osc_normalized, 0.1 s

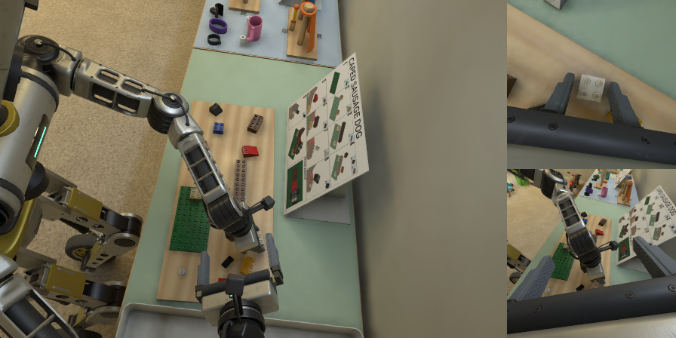R 492 -205 314, -2 94 -33, 92 14 36, 110. L 565 -55 30, 44 10 -89, 22 -97 0, 47. Base. Camera 445 -465 947, 10 56 -82, 99 -3 11

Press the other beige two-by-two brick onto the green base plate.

[0.000, 0.000, 0.000, 0.000, 0.000, 0.000, -1.00, 0.000, 0.000, 0.000, 0.006, -0.003, -0.001, 0.86, 0.000, 0.000, 0.000]
